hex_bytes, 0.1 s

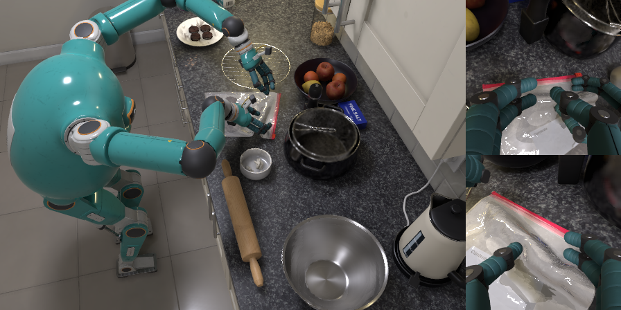R 96 1104 1008, 67 64 37, 45 3 -89, 50, tips 0 -34 146, 12 33 147, -12 33 147. L 116 1032 1088, 50 74 -45, -40 -26 -88, 15, tips 0 17 146, 12 -16 146, -12 -16 146. Camera 2038, 0 79 61, 100 0 0

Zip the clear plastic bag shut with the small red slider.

81C8027E78008008009AD800800800800800800800800800806803845800800800E04800800800800800800800800800
